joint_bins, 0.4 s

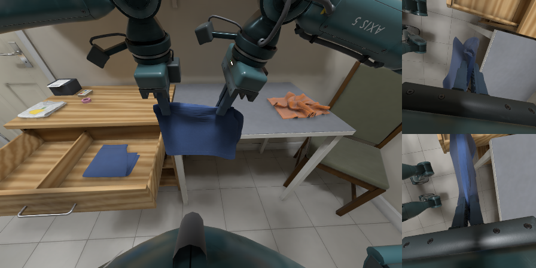R joints 109 37 -78 111 -75 88 -14, 407 -68 425, 20 27 -94, 98 0 21, 6. L joints 121 27 -92 104 108 -92 -13, 419 65 423, 21 -1 -98, 98 0 21, 9. Torso joints 296. Base. Head -3 41. Camera 113 -4 603, 75 -4 -66, -5 -100 0

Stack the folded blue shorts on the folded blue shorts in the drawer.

128 128 128 128 128 128 128 10 128 128 128 128 128 128 128 13 128 128 156 128 128 128
